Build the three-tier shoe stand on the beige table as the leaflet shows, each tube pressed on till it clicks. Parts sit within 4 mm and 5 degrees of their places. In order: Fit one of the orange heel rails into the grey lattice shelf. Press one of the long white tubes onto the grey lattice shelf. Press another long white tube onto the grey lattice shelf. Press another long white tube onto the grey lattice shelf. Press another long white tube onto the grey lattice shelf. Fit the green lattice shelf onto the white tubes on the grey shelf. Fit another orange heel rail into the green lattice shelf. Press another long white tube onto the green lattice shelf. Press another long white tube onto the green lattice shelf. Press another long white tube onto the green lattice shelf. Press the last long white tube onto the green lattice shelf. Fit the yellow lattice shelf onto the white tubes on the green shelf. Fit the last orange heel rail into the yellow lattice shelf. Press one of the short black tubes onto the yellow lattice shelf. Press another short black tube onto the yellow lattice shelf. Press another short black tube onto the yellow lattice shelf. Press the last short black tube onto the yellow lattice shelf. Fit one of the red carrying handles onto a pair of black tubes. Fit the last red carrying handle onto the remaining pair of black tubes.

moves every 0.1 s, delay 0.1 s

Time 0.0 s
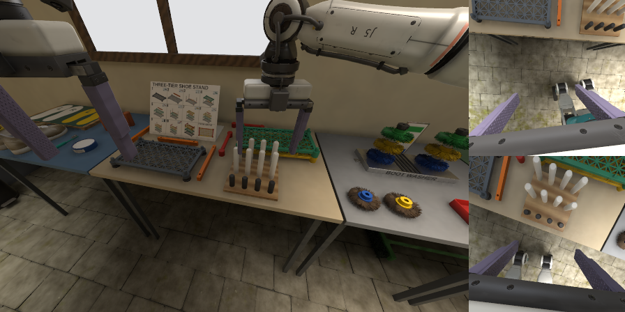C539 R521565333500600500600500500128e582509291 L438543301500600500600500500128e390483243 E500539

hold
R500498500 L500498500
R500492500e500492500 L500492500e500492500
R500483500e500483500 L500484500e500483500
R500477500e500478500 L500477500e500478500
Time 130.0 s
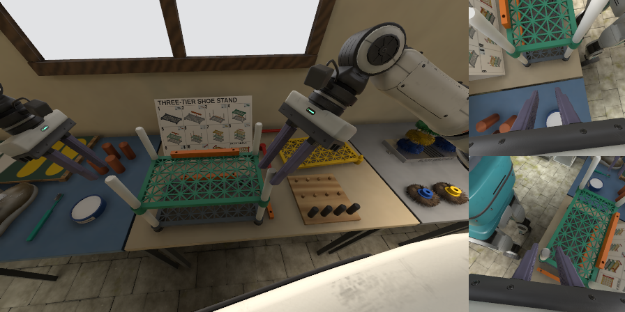C547 R519573304455587479458500591035e614547295 L398595319526596502507500400038e378552246 E485547

R506470524500515500500
R508486528500518500500
R509500530500519499500
R509509532501519499500
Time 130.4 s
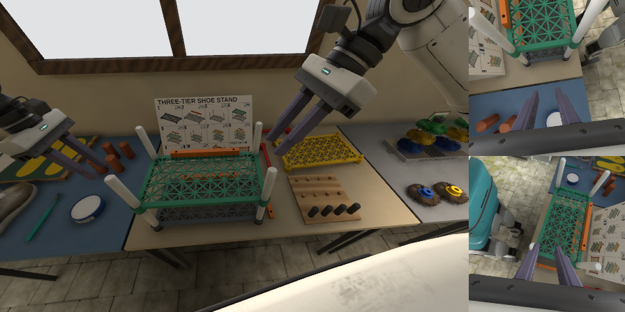C547 R522561315452587490481500598036e614541296 L397594319526596502507500400038e378551247 E485547

R508515532501519499500
R509518531500519499500
R510519531500519499500
R510520531500519499500
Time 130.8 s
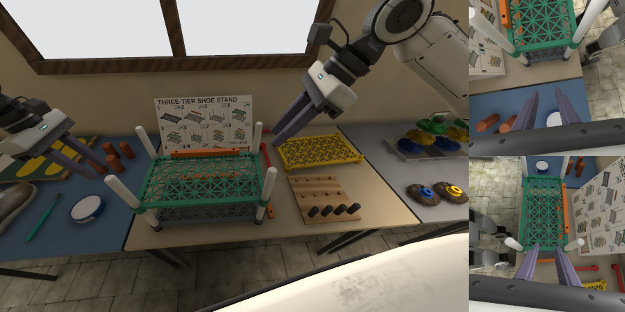C547 R526569330453588506514500599036e617542293 L398594319526596502507500400038e378551247 E485547

R510520530500519499500
R510519530501519499500
R510519530500520499500
R510519530500519499500
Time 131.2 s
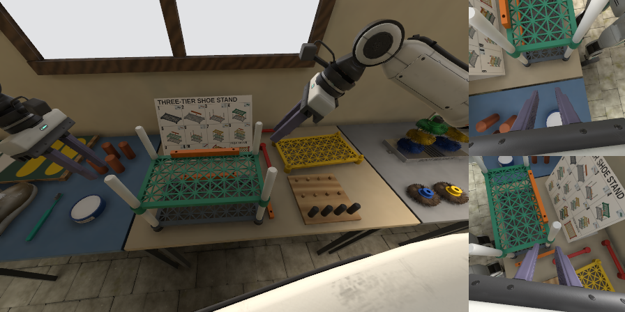C547 R531578344458589519542500591036e617544292 L398594319526596502507500400038e378551247 E485547

R510520530500519499500
R510519530500519499500
R510519530500519499500
R511520530500519499500
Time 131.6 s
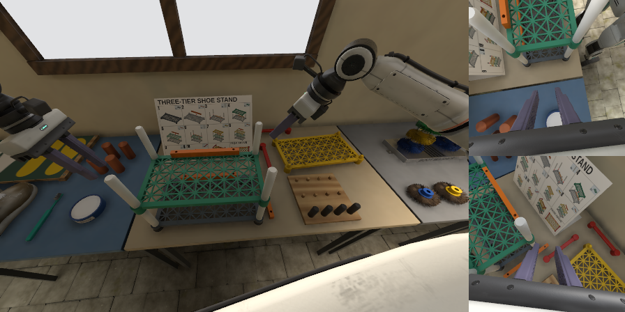C547 R535585356465589529564500577036e616546293 L398594319526597502507500400038e378551247 E485547

R511519530500519499500e492504507
R510519529500519499500e491503508
R511518529500519500500
R511519529500519500500
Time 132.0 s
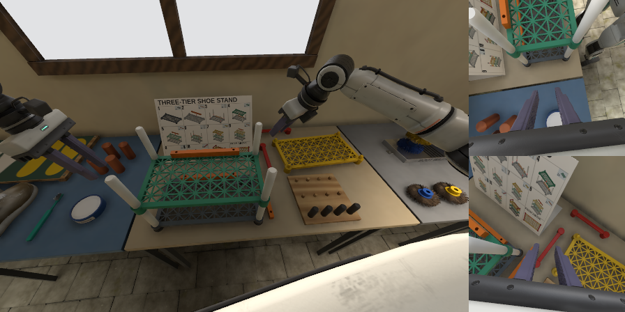C547 R540595371477590537585500552036e611549297 L398595319526597502507500400038e378552246 E485547

R511519529500519499500
R511519528499519499500
R511519528499519500500
R512520528500519500500
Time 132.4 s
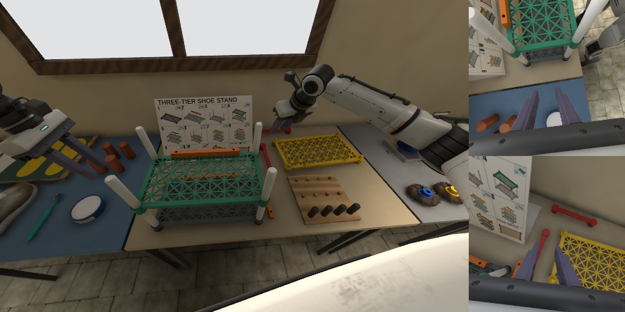C547 R544603382488591540596500528036e605552301 L398595319526597502507500400038e378552246 E485547

R512520528500519499500
R511520527500519499500
R510521527500519500500
R510523526500518500500
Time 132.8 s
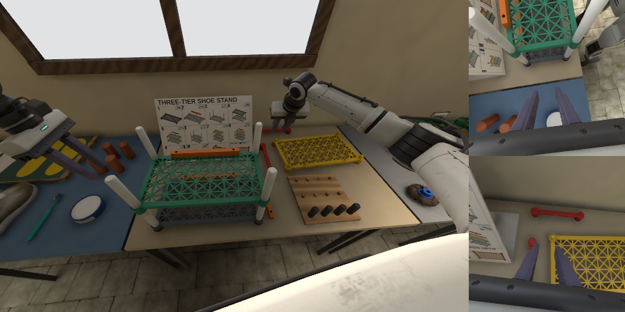C547 R549612394500591541600500499036e596555306 L398595319526597502507500400038e378551246 E485547

R510527526500517500500
R509530524500516500500
R507530517500512500500
R504526510500507500500
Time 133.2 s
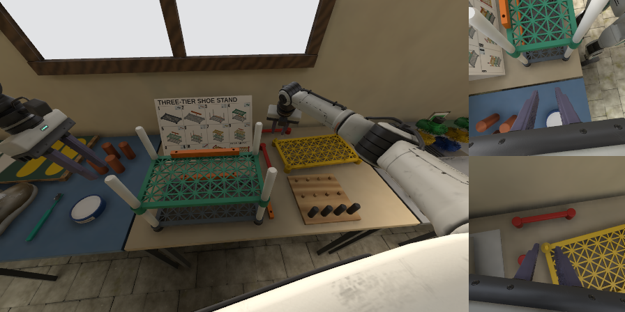C547 R553625405510592538597500474036e581558311 L398595319526597502507500400038e378551246 E485547

R502515504
hold
R500500500501500500500
hold
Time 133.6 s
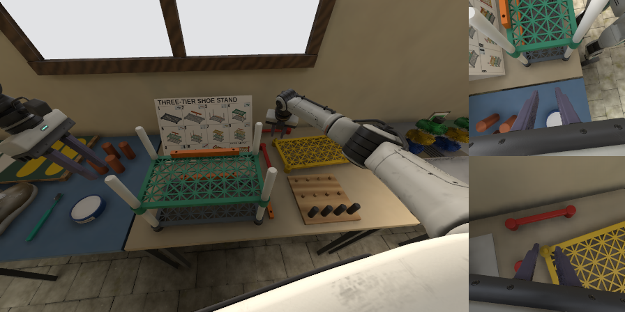C547 R554630407512592538595500470036e575560312 L397595319526596502507500400038e378551246 E485547

hold
R500507501
R500515501
R499517500500500499500
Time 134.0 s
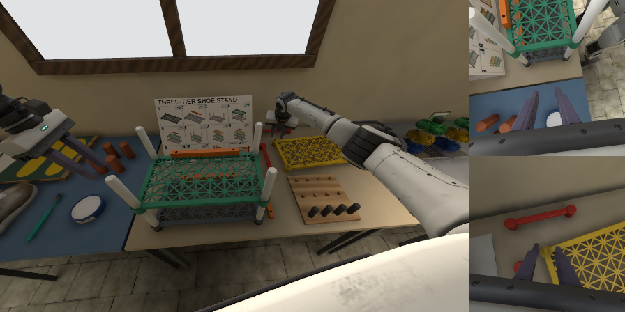C547 R554634407512592538595500470036e574562312 L398595319526596502507500400038e378552246 E485547

R499514500
R500509500
hold
hold
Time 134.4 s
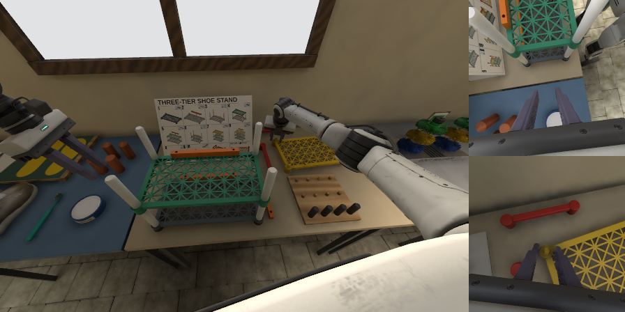C547 R554638407513591539595499470036e572563312 L398595319526596502507500400038e378551246 E485547

hold
R500499500500500500464
hold
hold
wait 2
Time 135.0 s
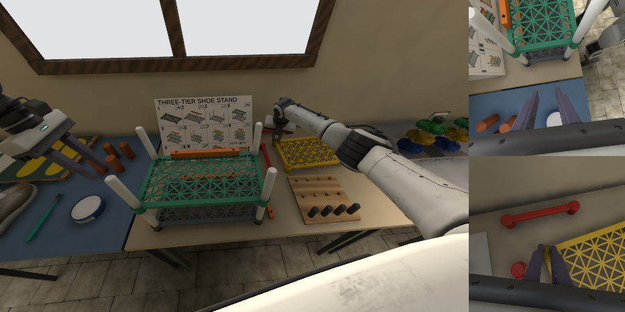C547 R554637407513591539595499470014e572563312 L398595319526596502507500400038e378551246 E485547

hold
R500493500
R500481500500500499500e507490502
R500468500500500498500
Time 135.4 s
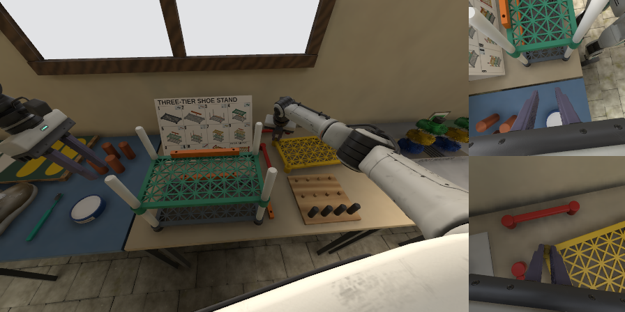C547 R553634407512591539595500470014e574561312 L398595319526596502507500400038e378551246 E485547

R501458499499499497500
R499451498
R498448498
R497448496500499499500
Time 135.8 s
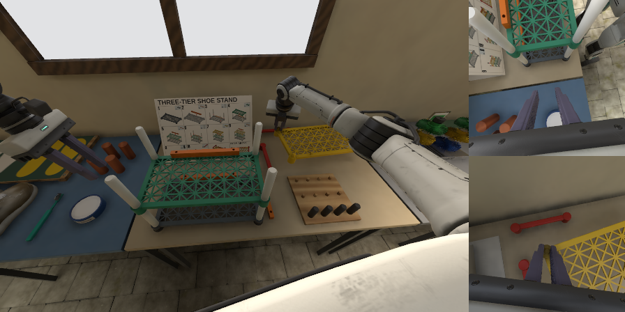C547 R553613406514591539596498471014e578554314 L397595319526596502507500400038e378551246 E485547

R496448494499497499500
R495449493499496498500e505475502
R493449491500496498500
R490449488500495499500
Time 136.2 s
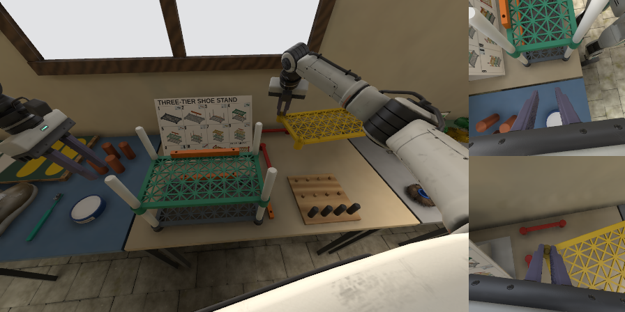C547 R551593404513591539597497475014e581546314 L398595319526596502507500400038e378552246 E485547

R488451484499494500500
R486454480499492499500
R483457476500490499500
R480462471500488499500
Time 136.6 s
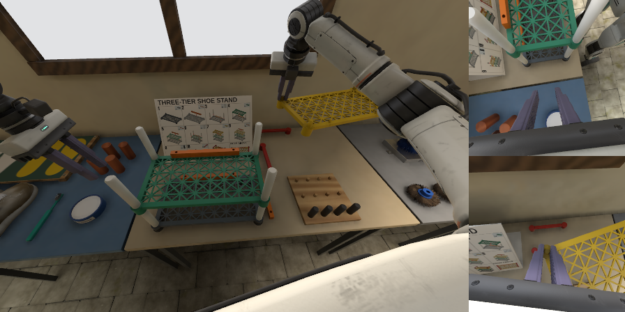C547 R545572396508591540599498485014e583538314 L398595319526596502507500400038e378552246 E485547

R478468465500486499500
R476475461499484499500e510491496
R476483458499483499500e512494495
R477490456499482499500e515492493
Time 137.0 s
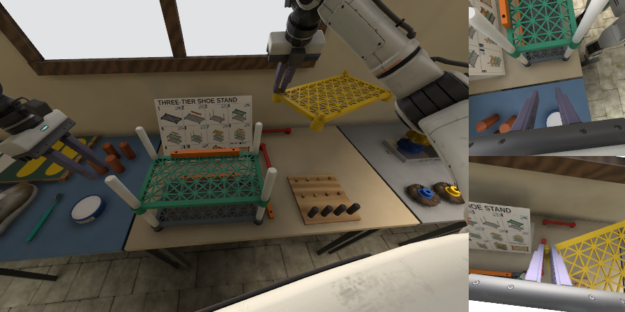C547 R534558378497591541599498511014e589534312 L398595319526596502507500400038e378552246 E485547

R479496455499482499500e515495493
R480499454500482499500e514496493
R482500455500482499500e514492492
R485500456499482499500e512495493
